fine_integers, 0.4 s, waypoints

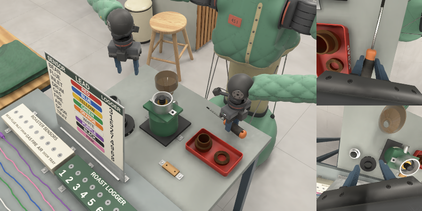R 669 -247 223, 0 0 -100, -36 93 0, 56. L 574 156 49, 0 -3 -100, -94 33 -1, 31. Camera 1343 394 989, -55 -42 -72, -56 83 -5
66947,-24723,22260,-5815,30846,39,5641,57447,15570,4934,18021,-25525,362,3091

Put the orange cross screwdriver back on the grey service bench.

66972,-24723,22229,-5820,30840,44,5641,57413,15724,1669,16383,-26753,11,0
